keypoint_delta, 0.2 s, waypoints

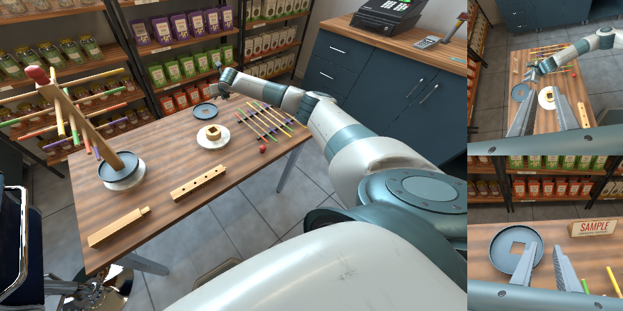R -79 545 826, -25 71 65, 93 0 35, 30. L -233 80 533, 53 76 37, 57 0 -82, 30. Base. Camera 1421, 0 79 62, 100 0 0

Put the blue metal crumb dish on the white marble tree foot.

R493520512502500504502500502 L500500500 B500500500
